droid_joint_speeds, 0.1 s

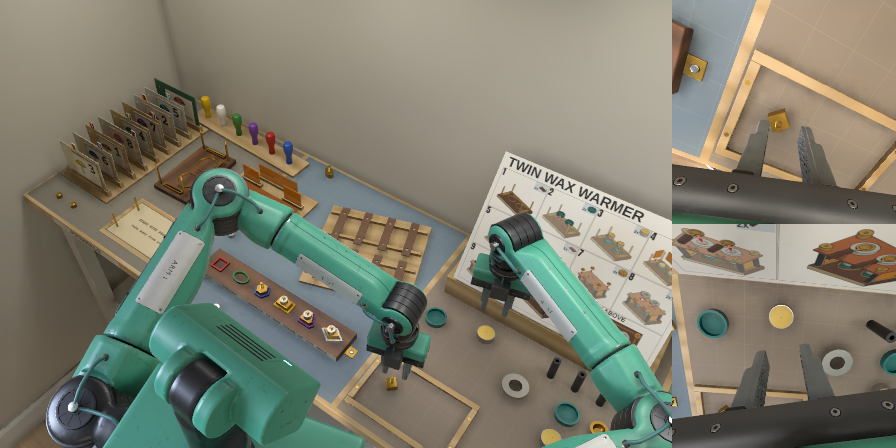R joints 91 49 -81 99 -88 100 -131, 603 -279 130, 0 0 -100, 0 -100 0, 32. L joints 107 -1 -106 101 -76 71 -82, 437 -129 58, 1 -1 -100, 1 -100 1, 30. Torso joints 550. Base. Camera -198 -264 1166, 63 26 -73, 37 -93 -1

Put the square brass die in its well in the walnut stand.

[0.00, 0.00, 0.00, 0.00, 0.00, 0.00, 0.00, 0.71, -0.08, 0.02, -0.11, 0.13, -0.14, -0.11, 0.11, 0.73, 0.000, 0.000, 0.000, 0.00]
